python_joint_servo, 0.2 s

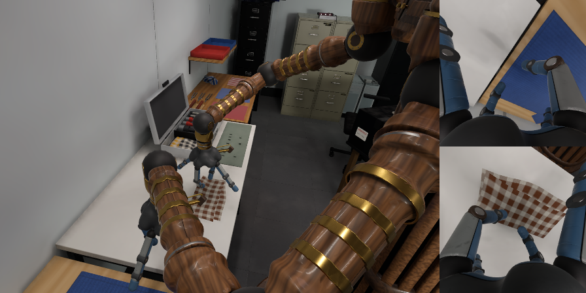R joints 50 63 -112 103 60 -80 -8, 563 -188 896, -6 -4 -100, 33 94 -6, 40, tips 0 -30 179, 144 0 159, 0 30 179, -146 0 158. L joints 57 63 -104 110 60 -87 46, 583 226 975, 0 0 -100, -98 19 1, 59, tips 0 40 179, 144 0 160, 0 -39 179, -146 0 158. Torso joints 535. Base. Camera 363 699 1640, 14 -84 -53, -98 -20 6
right.servo_j([0.864, 1.101, -1.961, 1.800, 1.047, -1.403, -0.146])
right.gripper.move(0.040)
right.move_thumb(0.000, -0.030, 0.179)
right.move_index(0.144, 0.000, 0.159)
right.move_middle(0.000, 0.030, 0.179)
right.move_ring(-0.146, 0.000, 0.158)
left.servo_j([1.001, 1.101, -1.821, 1.928, 1.043, -1.526, 0.810])
left.gripper.move(0.059)
left.move_thumb(0.000, 0.040, 0.179)
left.move_index(0.144, 0.000, 0.160)
left.move_middle(0.000, -0.039, 0.179)
left.move_ring(-0.146, 0.000, 0.158)
torso.move(0.535)
base.move(0.000, 0.000, 0.000)

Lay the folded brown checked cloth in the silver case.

right.servo_j([0.868, 1.114, -1.995, 1.840, 1.013, -1.363, -0.248])
right.move_index(0.147, 0.000, 0.157)
right.move_middle(0.000, 0.030, 0.178)
right.move_ring(-0.146, 0.000, 0.157)
left.move_thumb(0.000, 0.039, 0.179)
left.move_index(0.147, 0.000, 0.157)
